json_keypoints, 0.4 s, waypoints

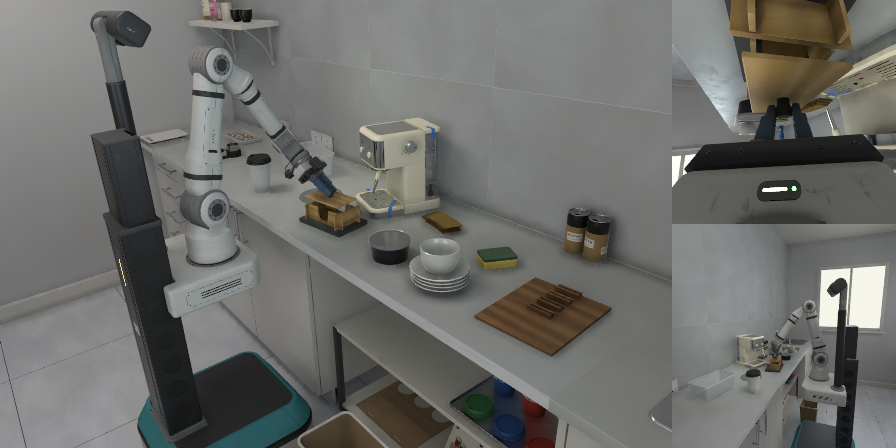R 458 -70 116, 30 -67 -68, 92 40 1, 23. Base. Camera -471 -1466 758, 51 75 -41, 81 -58 -6
{"arm": {"points": [421.6, 10.6, 197.1, 438.2, -78.3, 115.3, 477.2, -61.2, 115.7]}, "base": [0.0, 0.0, 0.000]}

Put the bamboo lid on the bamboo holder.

{"arm": {"points": [424.5, 6.6, 180.3, 450.8, -77.5, 98.1, 469.1, -69.4, 98.2]}, "base": [0.2, 0.0, 0.000]}
